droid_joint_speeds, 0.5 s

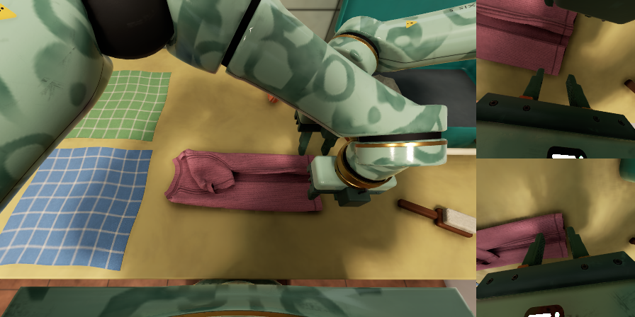R joints 121 36 -122 113 -98 81 44, 438 -168 841, -16 0 -99, 1 -100 0, 41. L joints 119 -24 -109 89 -99 78 -94, 332 -171 844, 6 0 -100, -1 -100 0, 41. Torso joints 222. Base. Head 0 60. Camera 185 0 1238, 50 0 -87, 0 -100 0

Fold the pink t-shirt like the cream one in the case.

[-0.11, -0.06, -0.02, -0.04, -0.06, -0.09, 0.07, 0.63, -0.16, 0.04, -0.05, 0.05, -0.19, 0.01, 0.06, 0.62, 0.001, 0.000, 0.000, 0.000, 0.00, 0.00]
